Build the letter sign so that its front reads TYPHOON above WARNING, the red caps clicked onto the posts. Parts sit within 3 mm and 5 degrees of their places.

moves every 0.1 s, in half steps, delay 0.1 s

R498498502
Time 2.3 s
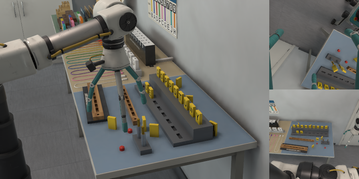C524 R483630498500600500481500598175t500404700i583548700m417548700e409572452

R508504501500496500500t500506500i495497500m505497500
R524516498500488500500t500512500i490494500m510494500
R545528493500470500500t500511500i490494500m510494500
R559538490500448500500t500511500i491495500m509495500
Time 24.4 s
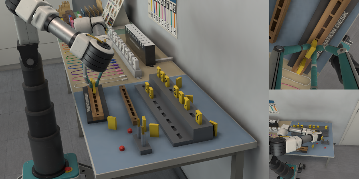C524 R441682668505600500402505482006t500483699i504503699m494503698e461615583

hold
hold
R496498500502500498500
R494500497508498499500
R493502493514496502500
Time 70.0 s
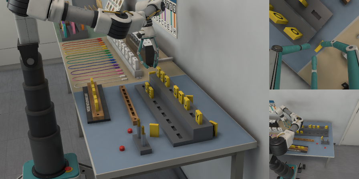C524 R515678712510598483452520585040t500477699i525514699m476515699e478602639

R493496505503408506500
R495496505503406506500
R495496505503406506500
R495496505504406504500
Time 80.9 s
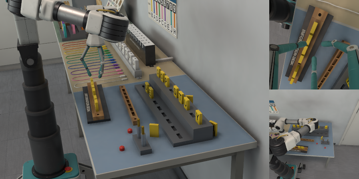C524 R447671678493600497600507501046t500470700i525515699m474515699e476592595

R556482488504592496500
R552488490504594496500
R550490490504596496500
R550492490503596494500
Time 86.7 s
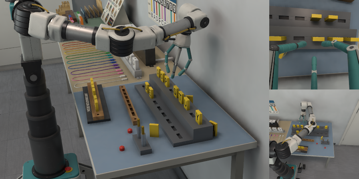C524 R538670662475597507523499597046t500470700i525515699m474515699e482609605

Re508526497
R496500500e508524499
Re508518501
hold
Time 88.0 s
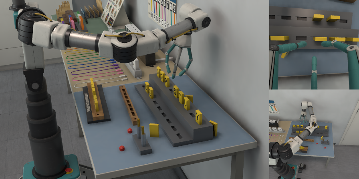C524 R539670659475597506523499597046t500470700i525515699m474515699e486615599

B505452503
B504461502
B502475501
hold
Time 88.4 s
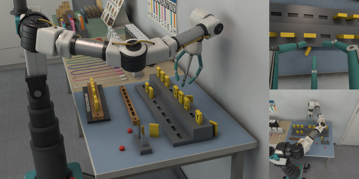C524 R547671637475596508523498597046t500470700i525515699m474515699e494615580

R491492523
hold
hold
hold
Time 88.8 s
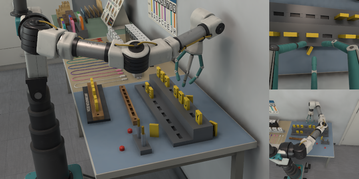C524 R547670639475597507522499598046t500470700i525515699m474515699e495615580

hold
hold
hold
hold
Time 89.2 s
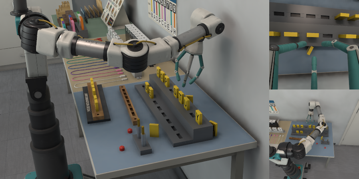C524 R547671637475597507522499597046t500470700i525515699m474515699e494615579

hold
R505506505 B500500500
R515518508e506488517
R521528509
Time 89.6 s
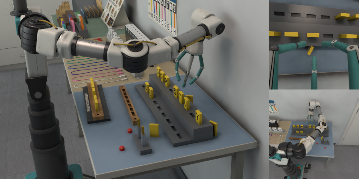C524 R547671637475597507522499597046t500470700i525515699m474515699e495615579

R523532509
R517532508
R511532506
R506528503
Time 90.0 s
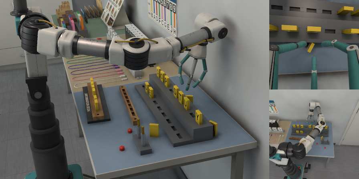C524 R551676638475596507522499597046t500470700i525515699m474515699e496614583

R502520502
hold
hold
R498500502
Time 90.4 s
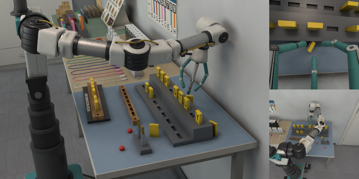C524 R552680638475597507522499597046t500470700i525515699m474515699e496616584

hold
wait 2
R496512501t500505500i496497500m504498500
R494528501
R494542501t500505500i496498500m503498500
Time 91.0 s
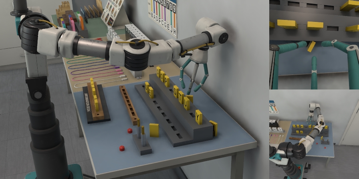C524 R553681638475597507522499597044t500471700i524514699m475515699e496616584

R496546501t500505500i496498500m503498500
R496536501500498500500t500505500i496498500m503498500
R496524501t500505500i496498500m503498500
R496512501t500505500i496498500m503498500
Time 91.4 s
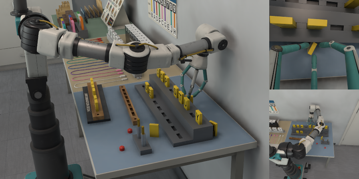C524 R552688638475597507522499598031t500479700i519511699m480512699e495619584

Rt500505500i496498500m503498500
Rt500505500i496498500m503498500
Rt500505500i496498500m503498500
Rt500501500i496497500m503498501
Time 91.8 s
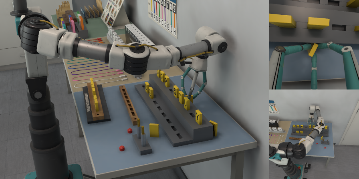C524 R552690638475597507521499598020t500485700i514508699m484509699e495620585

Ri501499500m504498501
Rm504497500
Rm506496499
R498486500m506496499
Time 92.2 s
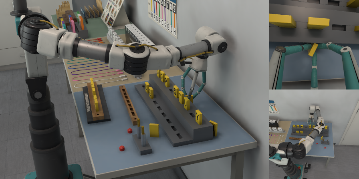C524 R552690639475597507521499598017t500485700i514508700m488508700e495620585

R498464502
R498430502t500504499i497498499m502498499
R496394501500498500500t500509497i491495497m507494497
R492374503498490500500t500514495i486492495m512491494
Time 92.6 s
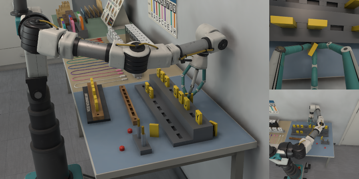C524 R552684639475597507521499598014t500485700i513507699m491507700e495616584

R485372504498480500500t500515495i488491495m514489493e511432507
R471388506498470502500i493491496m511489494e506428501
R453408506498460502500t500513495i495491497m508488495e502436488
R431434507498454502500e497444473
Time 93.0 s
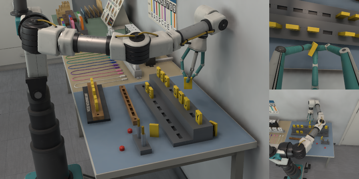C524 R551666639475597504512499599007t500487699i506506698m496506698e497608584

R408460510498446500500i495491497m507487495e493448459
R385482515498436500500e488444450
R363496516498428502500i496491497m506487496e486446450
R349506517498424502500e487450458
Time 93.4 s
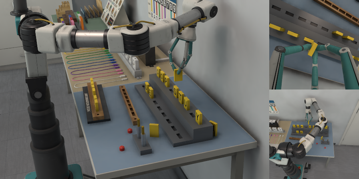C524 R538658640476597495483501599007t500486699i507505698m496506698e496598578

R343510516498420502500e487458464
R341510516498420502500i497492498m505487496e491474477
R341510516498418502500e495486489
R339510515498418502500
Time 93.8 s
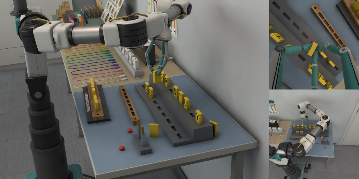C524 R510659642482597482437503578007t500485699i507505698m495505698e493590571

R341508516498418500500t500515495i498492498m504486496
R341508516498418500500e505474525
R341508516498420500500e507468539
R339510513498420500500e509468554
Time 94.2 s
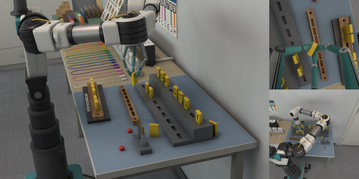C524 R485661644493597475409504541007t500485699i507505698m495505698e494586575

R339508513498420500500i499491498m504487496
R343512512500426500500
R349516511500438500500
R370520507500456500500
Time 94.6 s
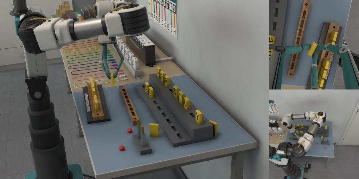C524 R463663646505596474400506502007t500485699i507505698m495505698e496583586

R400524505500474502500
R435526506500488502500
R463524503
R482516502
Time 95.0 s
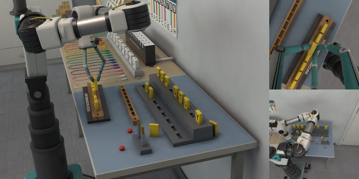C524 R446667648510596475402506482007t500485699i507504698m495505698e498585601

R492508501
hold
hold
hold
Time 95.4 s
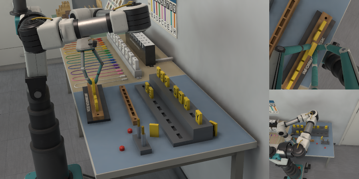C524 R444669648510596475402505482007t500485699i507504698m495505698e498587603

hold
hold
R498500502
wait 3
R498518500500504498500
R498538500501506496500
R498552500
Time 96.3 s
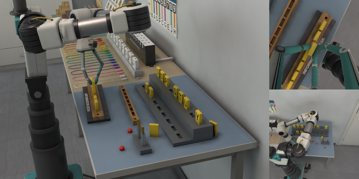C524 R444670648510596475402505483007t500485699i507504698m495505698e498587603

R498552502t500516494i500491498
R498542502
R498530502
R498516502
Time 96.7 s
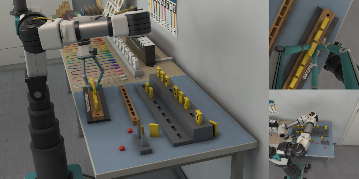C524 R444678647510596475401507485007t500485699i508504698m496505698e498593605

hold
hold
hold
R498500500
R498504502500502500500
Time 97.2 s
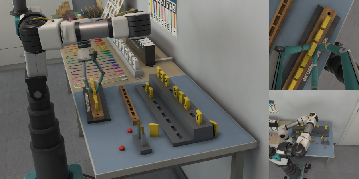C524 R444681648510596475401507485007t500485699i508504698m496505698e498594605

R498508502
R498510502
R498510502500502500500
R498510502
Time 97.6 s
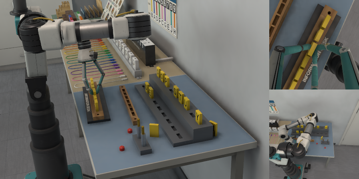C524 R444682648510596475401507486007t500485699i508504698m496505698e498595605

R498510502
R498512502e503502492
R498512502
R498512502
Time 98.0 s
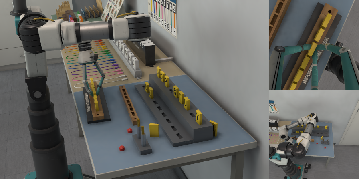C524 R444684648510596475401506486007t500485699i508504698m496505698e498596605

R498510500
hold
Rt500517494m503488497
hold
R498502502
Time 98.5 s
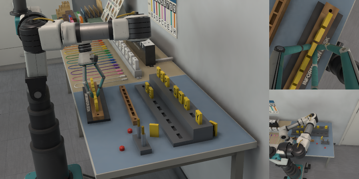C524 R444686648510596475401507486007t500485699i508504697m496505698e498597605

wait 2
R498500500t500508498i499496500m501494499
Rt500499500i499500500m500500501
Ri501500500m499500500
Rt500499500i502500500m498500500
R498498502t500499500i503501500m498501500
Rt500498500i503501500m497501500
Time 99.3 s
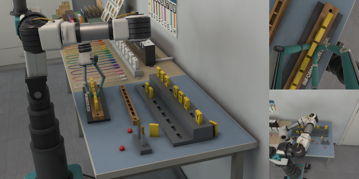C524 R444686647510596475401507486012t500482699i509506698m494507698e498597605

Rt500492500i509504501m487506501
R498494502t500493500i509505501m487505501
R498476502t500497500
R498452500t500501500i503502501
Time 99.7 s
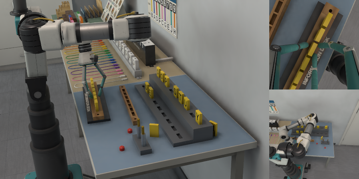C524 R444685648510596475401507486032t500475699i518510699m482512699e498597605

R500428498m499500500
R505414493m499500500
R514416482502500500500
R528426467
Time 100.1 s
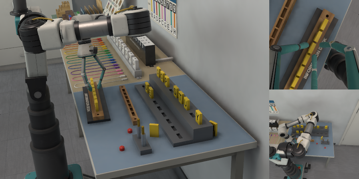C524 R445672646510597476401507486033t500477699i520511699m480512699e498589600

R547446448504500502500
R561462431506500503500
R576480411508500503500
R586490396510500503500e427510273
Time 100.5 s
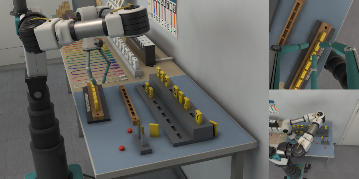C524 R455665636508597479401505486034t500477699i520511699m480512699e494585576

R590496385512500504500
R590498379512500504500
R587500374512500504500
R585500372512500504500
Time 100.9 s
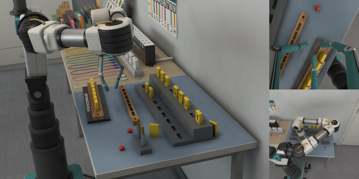C524 R468665619506599485401504487034t500477699i520511699m480512699e481588547

R582500369512500504500
R578500367512500504500
R574500364512500504500
R570500362512500504500
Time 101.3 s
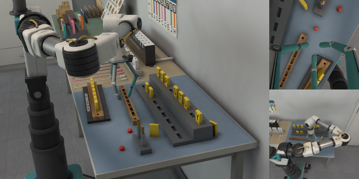C524 R481666598502600493401501487034t500477699i520511699m480512699e456594521

R564502363510500503500
R557508368508500503500
R544516395
R530522423502500500500
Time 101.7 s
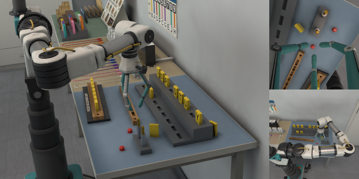C524 R492667576500600500401499487034t500477699i520511699m480512699e435598511

R516522458
R509518479
hold
hold
